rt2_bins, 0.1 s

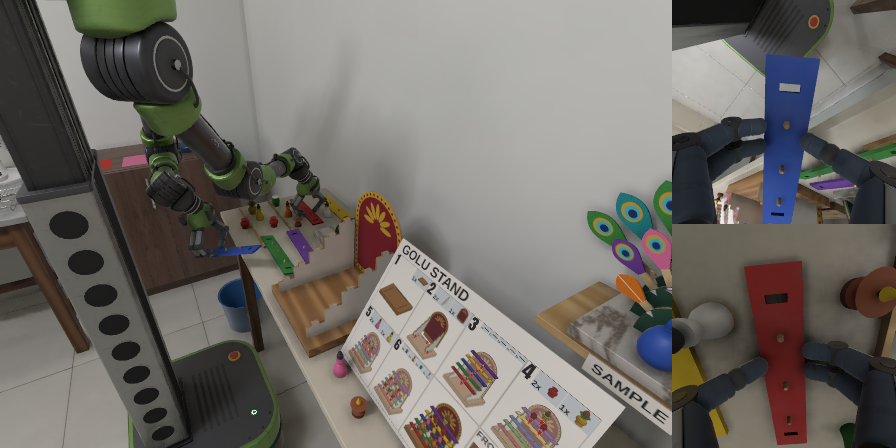R 535 193 4, -3 0 -100, -100 0 3, 33, tips 0 -24 128, 12 26 130, -12 25 130. L 158 24 55, 13 -30 -94, 80 60 -8, 32, tips 0 24 129, 12 -25 131, -12 -25 131. Base. Camera 64 -911 666, 41 76 -51, 88 -47 -1

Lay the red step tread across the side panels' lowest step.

0 129 128 129 128 128 128 219 128 128 127 128 127 128 128 128 128 128 128 128 128 128 128 220 128 128 128 128 128 128 128 128 128 128 128 128
